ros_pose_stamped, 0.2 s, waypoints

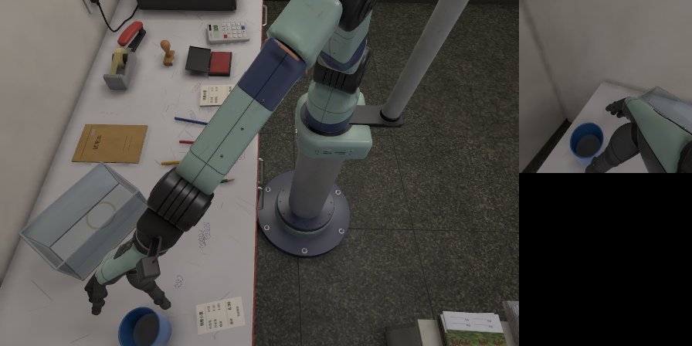R 441 570 943, -3 53 -85, 100 6 0, 96, tips 15 -12 123, 21 106 124, 4 106 125, -13 107 122, -28 104 102. Camera 216 632 1529, 1 -49 -87, -100 -2 0
pose: {position: {x: 0.4409, y: 0.5695, z: 0.9435}, orientation: {x: -0.660, y: -0.700, z: -0.187, w: 0.199}}
gripper: {position: 0.0960}
thumb: {thumb_x: 0.0150, thumb_y: -0.0120, thumb_z: 0.1231}
index: {index_x: 0.0211, index_y: 0.1057, index_z: 0.1242}
middle: {middle_x: 0.0040, middle_y: 0.1063, middle_z: 0.1253}
ring: {ring_x: -0.0125, ring_y: 0.1067, ring_z: 0.1216}
little: {little_x: -0.0281, little_y: 0.1044, little_z: 0.1022}

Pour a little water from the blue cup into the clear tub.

pose: {position: {x: 0.4350, y: 0.5937, z: 0.9036}, orientation: {x: -0.660, y: -0.700, z: -0.187, w: 0.199}}
